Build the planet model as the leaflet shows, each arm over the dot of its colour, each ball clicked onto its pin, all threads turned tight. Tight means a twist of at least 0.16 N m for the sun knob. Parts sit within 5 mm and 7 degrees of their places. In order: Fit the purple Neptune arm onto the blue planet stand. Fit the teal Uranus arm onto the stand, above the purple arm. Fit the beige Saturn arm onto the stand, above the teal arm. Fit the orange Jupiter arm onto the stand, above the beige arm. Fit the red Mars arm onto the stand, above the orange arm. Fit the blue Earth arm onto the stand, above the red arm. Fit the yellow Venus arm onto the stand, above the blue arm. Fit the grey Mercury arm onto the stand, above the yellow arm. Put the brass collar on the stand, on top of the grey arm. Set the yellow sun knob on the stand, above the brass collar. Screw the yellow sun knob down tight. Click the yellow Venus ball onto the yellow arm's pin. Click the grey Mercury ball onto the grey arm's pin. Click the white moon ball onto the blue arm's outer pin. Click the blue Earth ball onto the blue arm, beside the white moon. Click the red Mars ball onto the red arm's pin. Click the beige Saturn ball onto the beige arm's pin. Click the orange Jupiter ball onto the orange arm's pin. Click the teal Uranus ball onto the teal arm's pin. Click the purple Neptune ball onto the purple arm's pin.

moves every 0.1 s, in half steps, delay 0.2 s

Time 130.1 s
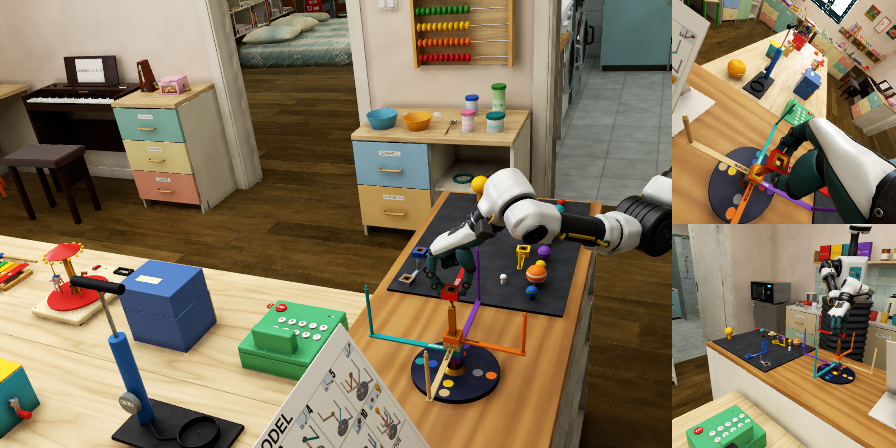C527 R534676501497600492410501544026t514525624i523566625m506567625r490543556l478542551e629660513

R504530501
R504536501
R504542499
R502550498
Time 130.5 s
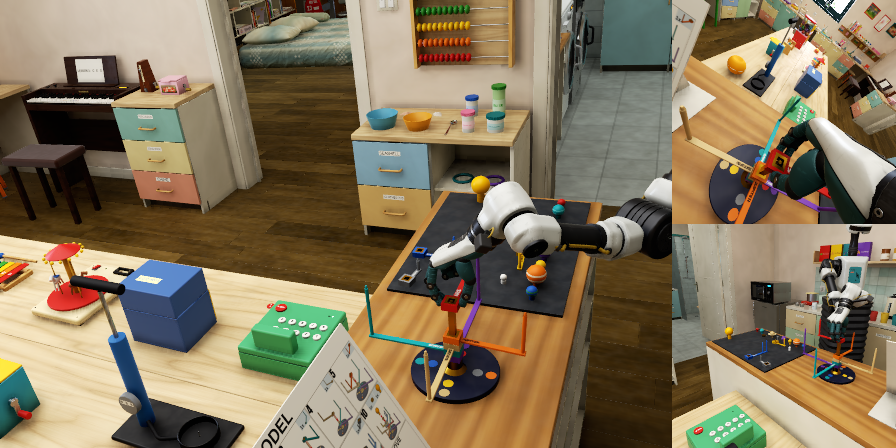C527 R534684501497600492411500545026t515525624i523566625m506567625r490543556l478542551e631662514

R502552498
R502546498
R504534499
R504522499
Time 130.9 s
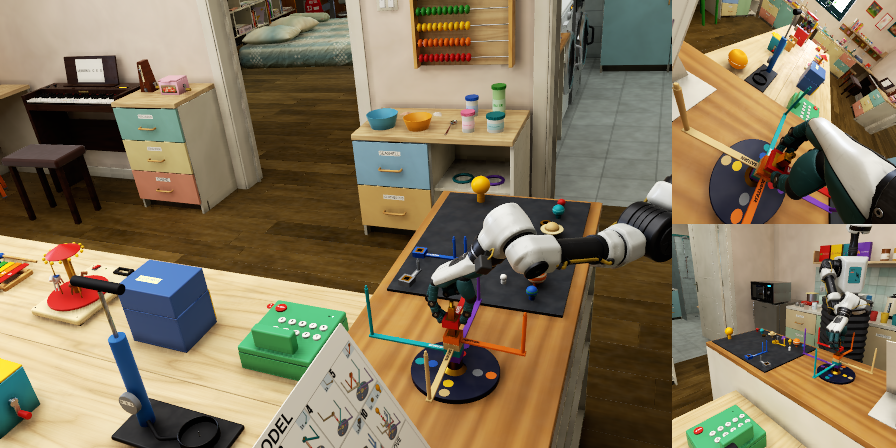C527 R534693501497600492411501545026t515525624i523566625m506567625r490543556l478542551e633664515

R502512498
R502504498
hold
hold
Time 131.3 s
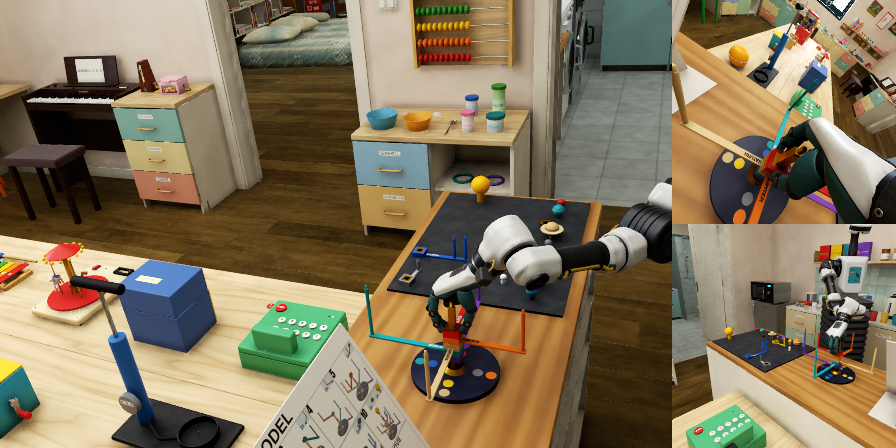C527 R534698501497600492411500545026t515525624i523566625m506567625r490543556l478542551e634666515

Rt501512497i499494498m500494498
R502496498t499500500i500499500m500499500
Rt500498500i500502500m500502500
R502494498t500496500i500504500m500504500
R504494499t501491500i500512500m500511500r500499502l500499501
R504490499t501490500i500512500m500511500r500497503l501498505
R504480499t501494500i500508500m500507500r500499505l500499503
